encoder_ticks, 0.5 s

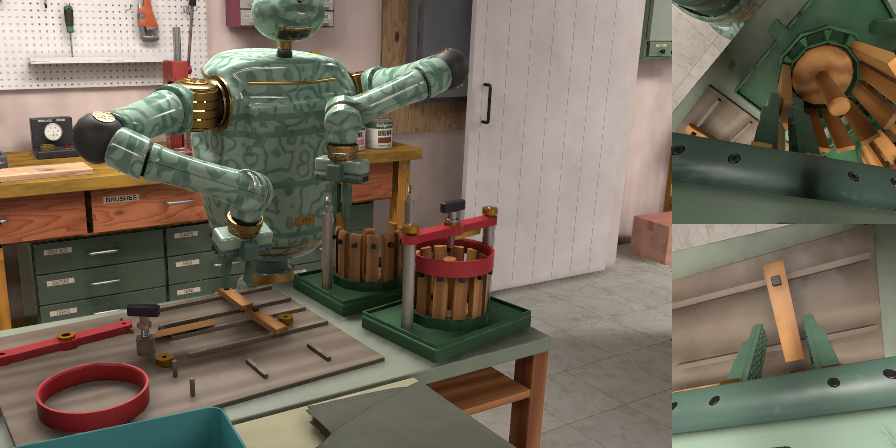R joints 89 67 -108 124 -118 95 -145, 301 -288 69, -33 4 -94, 13 99 0, 39. L joints 114 5 -107 115 123 -82 64, 322 -29 173, -1 0 -100, 91 41 -1, 11. Torso joints 319. Base. Camera 1511 -1031 570, -74 62 -26, 64 77 1
3065,2810,820,3463,702,3123,401,39,3343,2103,835,3358,3443,1110,2779,11,319,0,0,2048

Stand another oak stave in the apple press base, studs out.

3010,2795,805,3445,672,3062,428,39,3315,2101,819,3355,3404,1124,2776,0,319,0,0,2048
